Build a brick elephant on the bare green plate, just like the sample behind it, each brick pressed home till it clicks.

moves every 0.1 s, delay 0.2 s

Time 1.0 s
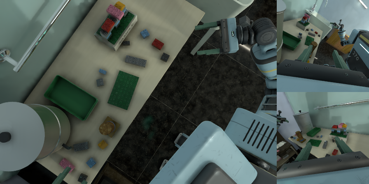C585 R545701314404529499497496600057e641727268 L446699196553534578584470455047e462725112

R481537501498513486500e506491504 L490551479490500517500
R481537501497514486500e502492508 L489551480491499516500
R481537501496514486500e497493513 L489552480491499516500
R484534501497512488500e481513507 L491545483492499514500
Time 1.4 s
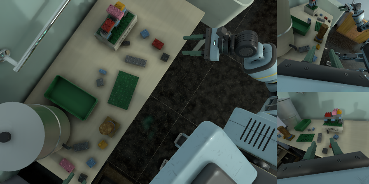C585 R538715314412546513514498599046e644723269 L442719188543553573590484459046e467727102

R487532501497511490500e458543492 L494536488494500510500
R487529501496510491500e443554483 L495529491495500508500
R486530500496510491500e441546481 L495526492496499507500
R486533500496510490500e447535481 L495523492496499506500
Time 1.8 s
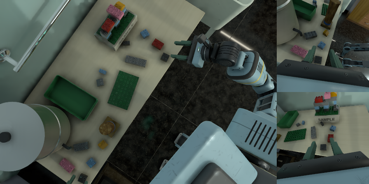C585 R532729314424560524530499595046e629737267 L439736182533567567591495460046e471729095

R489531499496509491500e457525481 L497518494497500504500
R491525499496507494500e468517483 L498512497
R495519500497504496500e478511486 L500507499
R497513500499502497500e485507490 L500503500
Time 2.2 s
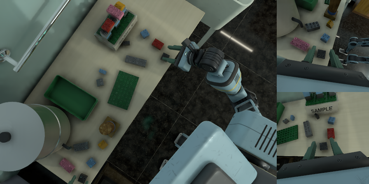C585 R526741313435570530542500591046e610749259 L438744180528571564592499460046e473730092

R499507500e489505492 L500501500
Re491504493
R500501500
hold
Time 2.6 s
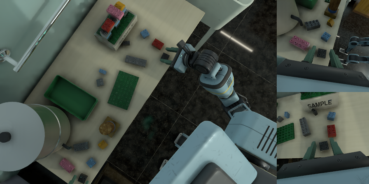C585 R526745313437572530543500590046e605751255 L438745179528571564592499460046e474730092

hold
L501504500499500501500
L501508501
L501511501
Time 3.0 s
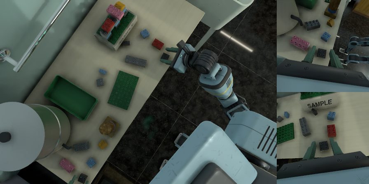C585 R526745313437572530543500590046e604751254 L438746179528572564592500460046e474730092

L500513500
L500511500
L500507500
L500503500
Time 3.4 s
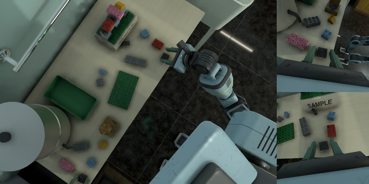C585 R526745313437572530543500590046e604751255 L438750180528572564592500460046e475731092

hold
hold
L500500500500499500460
L500500500500499500460
L500500500500500500460
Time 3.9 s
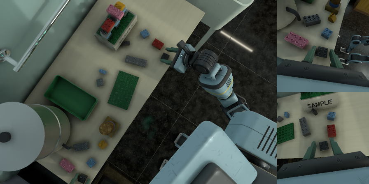C585 R526745313437572530543500590046e604751255 L438751180527572564592500461038e476732092

L499500500500500500469
hold
hold
L500496500
L500490500
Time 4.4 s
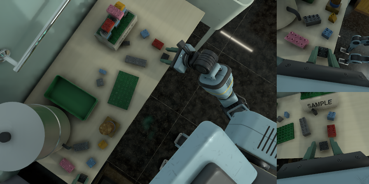C585 R526745313437572530543500590046e604751255 L438751180527572564592500461030e476732092

L501483501
L502477503500499500500
L504471510500495500500
L508467520501489500500
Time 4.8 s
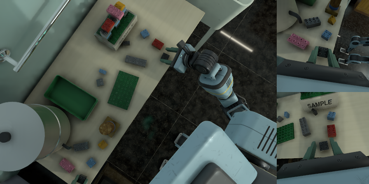C585 R526745313437572530543500590046e604751255 L438746180527572564592500461030e474730092

L512468529501485500500e496503515
L513468533500482500500e495504522
L513469534500481500500e492503526
L514470535500481500500e490501530
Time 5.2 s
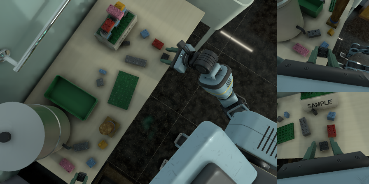C585 R526745313437572530543500590046e604751254 L442732189516572568597500478030e471730098

L515471535500481500500e490500536
L514471534501481500500
L514471534501480500500
L514472533500481499500
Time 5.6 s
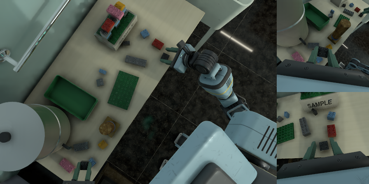C585 R526745313437572530543500590046e604751255 L449717206493572569600500510030e467730113

L514474533500481499500e485480545
L514479533500481500500e482472539
L514484533500481500500e484470537
L515490533500481500500e488470538
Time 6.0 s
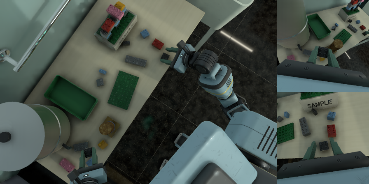C585 R526745313437572530543500590046e604751255 L454707219476572566594500534030e460722132

L515496532500481500500e493471538
L514499532501481499500e497471538
L515500532501481499500e501470540
L515502531500481500500e505470541
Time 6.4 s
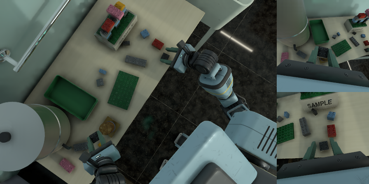C585 R526745313437572530543500590046e604751255 L461704235457572555579500562030e457709148

L516508531500481500500e509471540
L515517531500481500500e512473537
L514529528500483500500e512477531
L512540523501487499500e511484523
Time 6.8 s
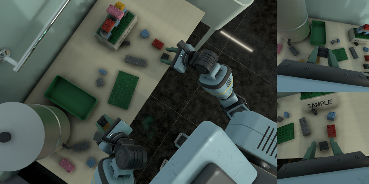C585 R526745313437572530543500590046e604751254 L466706247444572542561500579030e460697166

L509546517501490499500e510490517
L508548514500491499500e512492517
L507547512500492499500e513493517
L506543511500494500500e514494517
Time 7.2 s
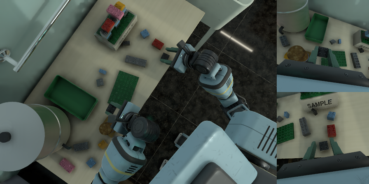C585 R526745313437572530543500590046e604751255 L470724256437571531544500590030e465691175

L505536509500495500500e513499513
L503527506500496499500
L503519504500498499500
L502513502500499500500
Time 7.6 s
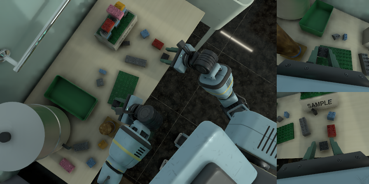C585 R526745313437572530543500590046e604751255 L473741260434571525535500594030e471691181

L501507501
L500504501
hold
hold
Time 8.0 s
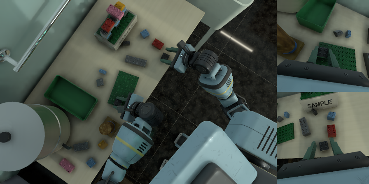C585 R526745313437572530543500590046e604751255 L473746261434572524534500594030e473693182

hold
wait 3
L500502499
L499503499500500499500
L499504499
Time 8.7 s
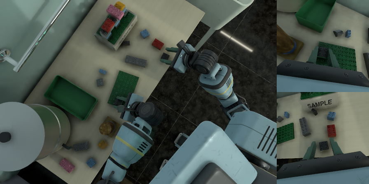C585 R526745313437572530543500590046e604751255 L473746261434572524534500594030e473693182

L500503499
L500503499
L500503500
L500505500
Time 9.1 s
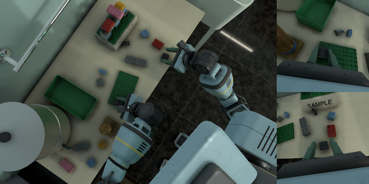C585 R526745313437572530543500590046e604751255 L473748261435572524534500594030e472694181

L501507500
L501509499500500499500
L501510499499500498500
L501509499
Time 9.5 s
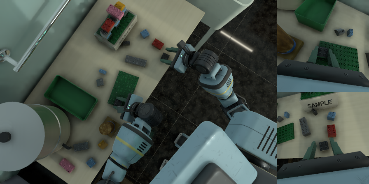C585 R526745313437572530543500590046e604751255 L473749261434572524534500594030e473695181

hold
hold
R500504501e495502495
R500508500499500499500e492504491
R500512500e492505488
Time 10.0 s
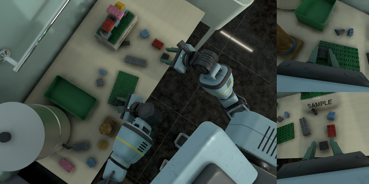C585 R526745313437572530543500590046e604752254 L473749261434572524534500594030e473695181

R500513500e493505487
R500511500e493504487 L500505499500500499500
R499507501e493503490 L500501500
R499504501e495502495 L500500500
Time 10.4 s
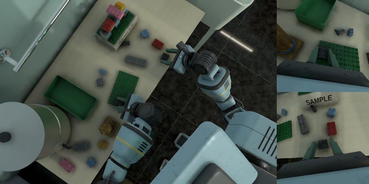C585 R526750313438572530543500590046e601754248 L473749261434572524534500594030e473695181

hold
L500500500500500500500
R500499500500500500460 L500500500500500500510
R500500499500500500460
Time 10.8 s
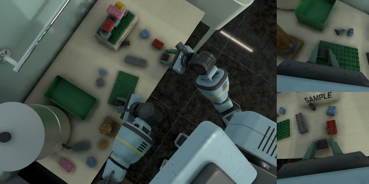C585 R526751313438572530543500590046e599754247 L473749261435572524534500594030e473695181

R500500499500500500461
hold
hold
hold
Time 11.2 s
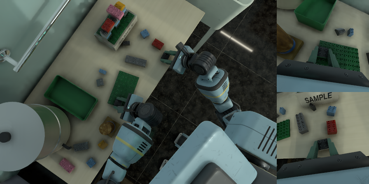C585 R526751313438572530543500590030e599754247 L473749261435572524534500594030e473695181

R500500500 L500499500
R500494500e491501499 L500494500
R500487500e480502498 L500488500
R497481498e473501501 L499480498
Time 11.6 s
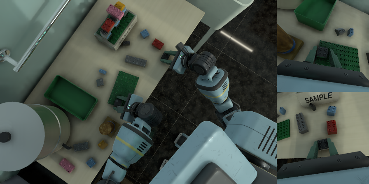C585 R526750313438572530543500590030e598754247 L473748261435572524534500594040e472695181

R493477494e470500503 L498473496500500500505
R481479485500499500500e472500502 L496466493500501500500e487470496
R469485475500498500500e472499496 L495460489500503500500e483464492
R461490470500497500500e463499484 L494455486500503500500e482468487
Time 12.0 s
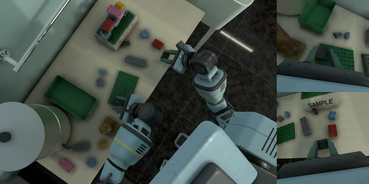C585 R524742311438572530543500590030e586755247 L473739260435572524534500594045e469687180

R458493468500497500500e455497474 L493454484500503500500e483473485
R457497466500497500500e459495470 L492454483500503500500
R457500466500497500500 L491456480500504500500
R458505467500497500500 L488465472500506500500
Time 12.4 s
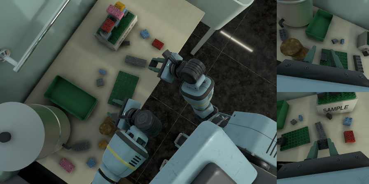C585 R505739296436572527539500592030e570753237 L469718253436572528539499592045e461674173

R460509468500497500500 L483477464500508500500
R463511471500497500500e493497481 L480488458499508500500
R468511475e495498485 L480494456500509500500
R476511480500498500500 L480501456500509500500
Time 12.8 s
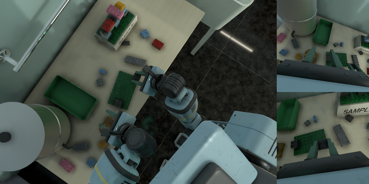C585 R487742283435572524535500594030e563752228 L463706238440572534549500587045e451668157

R482510485 L481508457500509500500
R488507491e502500498 L482519462500508500500e489510445
R494505495e505502504 L485530466499507500500e494514450
R498504498 L486537470499506500500e497520453
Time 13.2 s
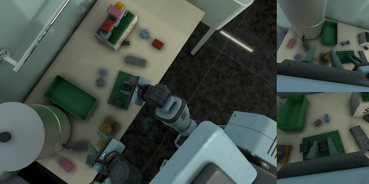C585 R479745276435573523533500594030e562751224 L456708221444572542559499581045e444671131

R499503500 L487540472500506500500e501521456
L488541472500506500500e504522457
R500500500 L489539474500505500500e507525460
L490537477500505500500e508520463
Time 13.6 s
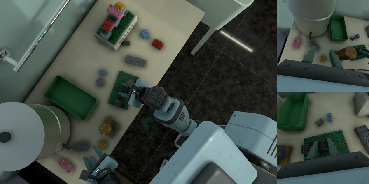C585 R478747275435572523533500594030e563752225 L450724208448572546566500575045e444680112

L490532480500504501500
L493526484500503500500
L495520489500502500500
L497513493500501500500
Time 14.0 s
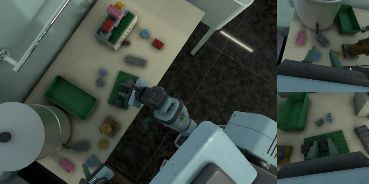C585 R478747275435572523533500594030e563752225 L446740198452572550572500570045e448687099

L498509496
L499504499
L500502500
L500501500
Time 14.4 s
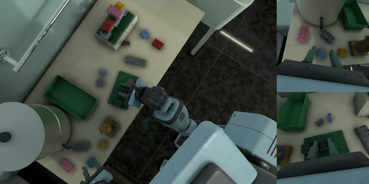C585 R478747275435572523533500594030e563752225 L445744196452572551572500569045e449689096

hold
hold
hold
R500502500500499500500
R500504499
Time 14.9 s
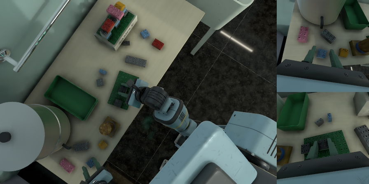C585 R478747275435572523533500594030e563752225 L445745196452572551572500569045e449689096

R500505500
R500504500
R500505500
R501507500
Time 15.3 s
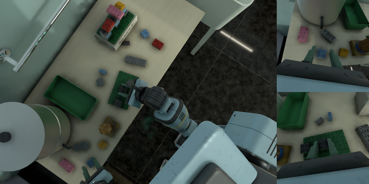C585 R478749275435572522532500595030e564752225 L445745196452572551572500569045e449689096

R501509500500499499500
R501510500499499498500
R501509500499500498500
hold
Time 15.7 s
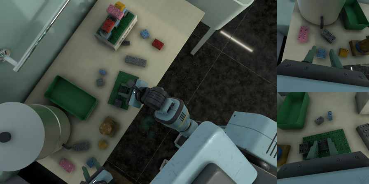C585 R478749275434572522532500595030e565752224 L445745196452572551572500569045e449689096

hold
L500504501500502500500
L500508501
L499512500500502500500
L499513501
R501505500499500499500 L499511500
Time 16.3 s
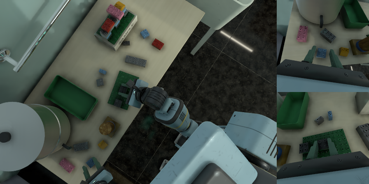C585 R478749275434572522532500595030e565752224 L445748196453572552574500567045e449690096

R500501500500500500500 L500507501
L500504500
hold
hold
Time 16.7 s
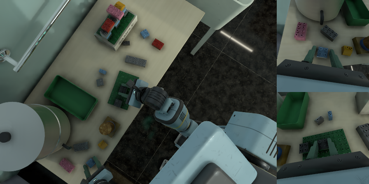C585 R478749275434572522532500595030e565752224 L445751196454572552574500567045e450692096

R500501500500500500510 L500500500500500500460
L500500500500500500460e499496502
L500500500500500500460
R500499500
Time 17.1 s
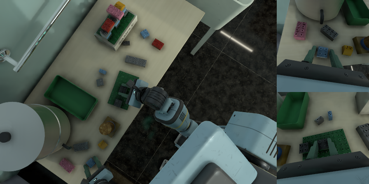C585 R478750275434572522532500595038e565752224 L445751196454572552574500567033e450692096

R500498500 L500499500
R500493500 L500494500
R500487501e494499507 L500488500
R502482506500497500500 L500480501
